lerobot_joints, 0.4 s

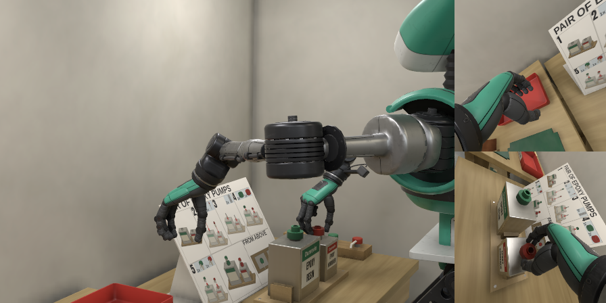R joints 41 77 -56 108 95 -46 -35, 425 -278 149, -1 -2 -100, 58 81 -2, 40, tips 15 19 124, 24 74 125, 6 74 125, -10 40 64, -21 39 58. L joints 97 64 -103 110 -122 59 -120, 527 247 246, -1 0 -100, -100 -5 1, 48, tips 15 -16 124, 21 -78 125, 4 -79 125, -12 -79 122, -27 -81 109. Torso joints 343. Base. Camera -282 1525 674, 48 -86 -16, -87 -48 1
{"right_j1.pos": 40.6, "right_j2.pos": 77.3, "right_j3.pos": -56.4, "right_j4.pos": 108.4, "right_j5.pos": 94.9, "right_j6.pos": -45.6, "right_j7.pos": -35.0, "right_grip.pos": 42, "right_thumb_x.pos": 14.9, "right_thumb_y.pos": 19.0, "right_thumb_z.pos": 123.9, "right_index_x.pos": 23.8, "right_index_y.pos": 74.3, "right_index_z.pos": 125.2, "right_middle_x.pos": 5.9, "right_middle_y.pos": 74.3, "right_middle_z.pos": 124.6, "right_ring_x.pos": -9.6, "right_ring_y.pos": 40.5, "right_ring_z.pos": 64.4, "right_little_x.pos": -21.4, "right_little_y.pos": 38.9, "right_little_z.pos": 58.3, "left_j1.pos": 97.0, "left_j2.pos": 63.5, "left_j3.pos": -102.9, "left_j4.pos": 109.8, "left_j5.pos": -122.4, "left_j6.pos": 59.2, "left_j7.pos": -120.2, "left_grip.pos": 50, "left_thumb_x.pos": 15.0, "left_thumb_y.pos": -15.6, "left_thumb_z.pos": 124.3, "left_index_x.pos": 21.0, "left_index_y.pos": -78.1, "left_index_z.pos": 125.2, "left_middle_x.pos": 4.1, "left_middle_y.pos": -78.7, "left_middle_z.pos": 125.2, "left_ring_x.pos": -12.4, "left_ring_y.pos": -79.3, "left_ring_z.pos": 121.6, "left_little_x.pos": -27.2, "left_little_y.pos": -81.3, "left_little_z.pos": 109.2, "t1.pos": 342.9, "forward.pos": 0.0, "left.pos": 0.0, "turn_left.pos": 0.0}

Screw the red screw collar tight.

{"right_j1.pos": 50.7, "right_j2.pos": 61.9, "right_j3.pos": -58.2, "right_j4.pos": 88.1, "right_j5.pos": 108.3, "right_j6.pos": -79.3, "right_j7.pos": -85.3, "right_grip.pos": 42, "right_thumb_x.pos": 14.3, "right_thumb_y.pos": 18.9, "right_thumb_z.pos": 123.9, "right_index_x.pos": 23.8, "right_index_y.pos": 73.7, "right_index_z.pos": 125.2, "right_middle_x.pos": 5.9, "right_middle_y.pos": 74.6, "right_middle_z.pos": 124.7, "right_ring_x.pos": -9.6, "right_ring_y.pos": 40.5, "right_ring_z.pos": 65.7, "right_little_x.pos": -21.2, "right_little_y.pos": 39.0, "right_little_z.pos": 58.8, "left_j1.pos": 97.1, "left_j2.pos": 63.6, "left_j3.pos": -102.9, "left_j4.pos": 109.7, "left_j5.pos": -122.3, "left_j6.pos": 59.2, "left_j7.pos": -120.2, "left_grip.pos": 50, "left_thumb_x.pos": 15.2, "left_thumb_y.pos": -15.8, "left_thumb_z.pos": 124.4, "left_index_x.pos": 21.0, "left_index_y.pos": -77.8, "left_index_z.pos": 125.3, "left_middle_x.pos": 4.1, "left_middle_y.pos": -79.0, "left_middle_z.pos": 125.4, "left_ring_x.pos": -12.4, "left_ring_y.pos": -78.4, "left_ring_z.pos": 121.6, "left_little_x.pos": -27.1, "left_little_y.pos": -81.1, "left_little_z.pos": 109.2, "t1.pos": 342.6, "forward.pos": 0.0, "left.pos": 0.0, "turn_left.pos": 0.0}
